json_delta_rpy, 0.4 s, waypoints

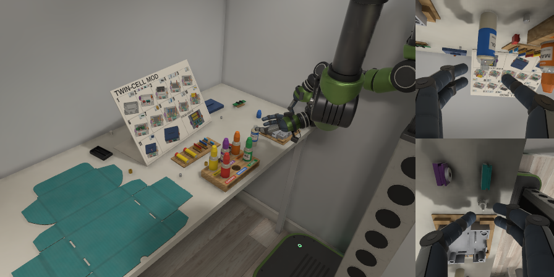R 359 -256 864, -10 12 -99, -98 -17 8, 26, tips 0 -22 146, 12 20 146, -12 21 147. L 391 4 930, 89 15 -42, -17 99 0, 50, tips 0 34 146, 12 -33 147, -12 -33 147. Base. Camera -121 891 1545, 55 -61 -57, -73 -69 3

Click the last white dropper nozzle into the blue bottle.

{"right": {"position": {"x": 0.0, "y": 0.0, "z": -22.0}, "rotation": {"roll": -0.1, "pitch": 0.3, "yaw": 0.3}, "thumb": {"thumb_x": 0.0, "thumb_y": 0.1, "thumb_z": 0.0}, "index": {"index_x": 0.0, "index_y": 0.3, "index_z": 0.1}, "middle": {"middle_x": 0.0, "middle_y": 0.1, "middle_z": -0.1}}, "left": {"position": {"x": 19.9, "y": 2.2, "z": -48.0}, "rotation": {"roll": -0.2, "pitch": 0.2, "yaw": -0.1}, "grip": 0.39, "thumb": {"thumb_x": 0.0, "thumb_y": 0.2, "thumb_z": 0.0}, "index": {"index_x": 0.0, "index_y": 0.3, "index_z": 0.2}, "middle": {"middle_x": 0.0, "middle_y": -0.3, "middle_z": 0.0}}, "base": {"forward": -0.1, "left": -0.5, "turn_left": 0.0}}
